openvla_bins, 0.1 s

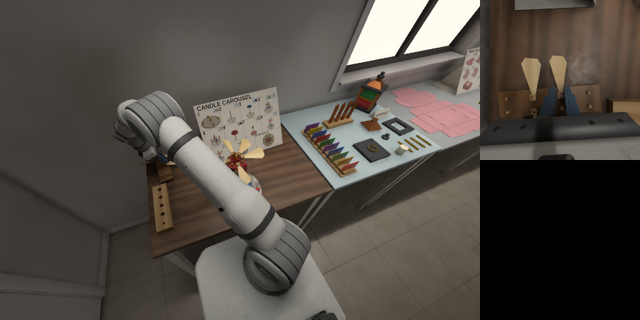R -360 -2 854, 30 47 83, 46 69 -56, 15. Base. Camera 728, 0 -63 -78

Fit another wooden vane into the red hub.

128 130 130 127 128 128 35 128 128 128
